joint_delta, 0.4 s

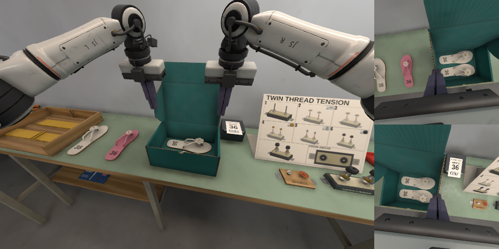R joints 108 16 -81 70 -90 103 61, 565 -92 253, 22 -3 -97, -13 -99 0, 2. L joints 105 24 -78 65 -92 102 35, 600 164 252, 22 -3 -97, -12 -99 0, 2. Torso joints 242. Base. Head 4 34. Camera 158 5 469, 82 5 -57, 6 -100 0

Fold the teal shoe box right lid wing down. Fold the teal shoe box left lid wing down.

R499508499528494492516498 L495518504535498487512498 B500500500 E501500
